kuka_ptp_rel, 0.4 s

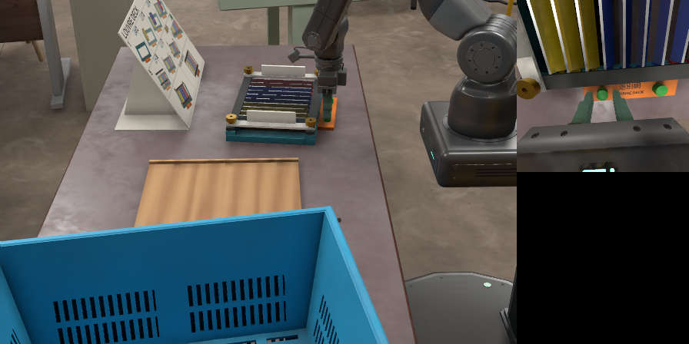R joints 27 51 107 0 23 -20, 383 -238 38, 0 0 -100, -12 -99 0, 32. Torso joints 481. Base. Camera 516 1531 951, 2 -85 -53, -100 -1 -2

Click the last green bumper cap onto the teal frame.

PTP_REL {A1 -0.20, A2 -11.23, A3 2.02, A4 -0.01, A5 9.20, A6 0.21}
